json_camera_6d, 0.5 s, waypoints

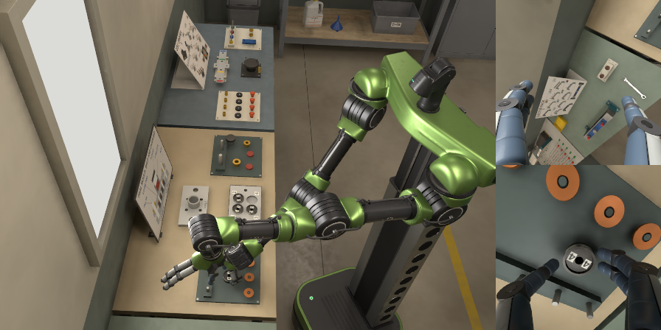R -73 433 1877, -4 68 73, 55 63 -55, 56, tips 0 -37 145, 12 36 147, -12 36 146. L -165 331 1337, -51 68 53, 79 12 60, 126, tips 0 75 145, 12 -74 147, -12 -74 147. Base. Camera 2561, 4 -68 -73
{"right": {"position": [-0.073, 0.433, 1.877], "rotation": [0.837, -0.381, 0.392, 0.545, 0.628, -0.555], "gripper": 0.056, "thumb": [0.000, -0.037, 0.145], "index": [0.012, 0.036, 0.147], "middle": [-0.012, 0.036, 0.146]}, "left": {"position": [-0.165, 0.331, 1.337], "rotation": [-0.344, -0.719, 0.604, 0.791, 0.125, 0.599], "gripper": 0.126, "thumb": [0.000, 0.075, 0.145], "index": [0.012, -0.074, 0.147], "middle": [-0.012, -0.074, 0.147]}, "base": [0.000, 0.000, 0.000]}

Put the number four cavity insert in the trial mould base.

{"right": {"position": [-0.074, 0.436, 1.880], "rotation": [0.837, -0.380, 0.393, 0.546, 0.628, -0.555], "gripper": 0.047, "thumb": [0.000, -0.033, 0.145], "index": [0.012, 0.032, 0.147], "middle": [-0.012, 0.032, 0.146]}, "left": {"position": [-0.165, 0.332, 1.337], "rotation": [-0.344, -0.718, 0.605, 0.792, 0.124, 0.598], "gripper": 0.126, "thumb": [0.000, 0.075, 0.145], "index": [0.012, -0.074, 0.147], "middle": [-0.012, -0.074, 0.147]}, "base": [0.000, 0.000, 0.000]}
